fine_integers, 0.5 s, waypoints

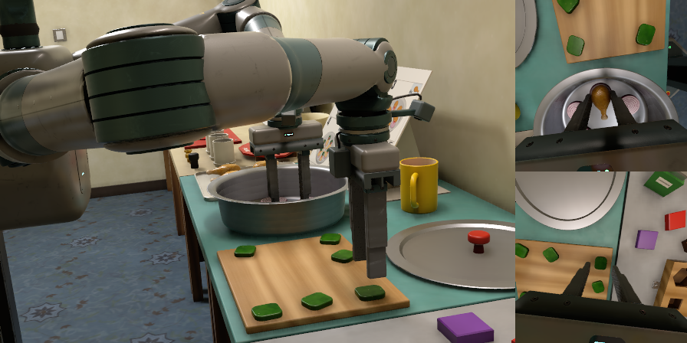R 522 -420 65, 0 0 -100, -5 -100 0, 52. L 499 -78 36, 0 0 -100, -100 0 0, 44. Base. Camera 243 -1159 391, 17 96 -24, 98 -20 -7
52172,-42025,6545,31397,-816,19,5161,49894,-7758,3640,-22218,22169,-2,4443,0,0,0

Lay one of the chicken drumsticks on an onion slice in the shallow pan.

52187,-42058,6510,31391,-827,30,5161,49883,-7760,3384,-22228,22148,14,6443,-1,1,-2
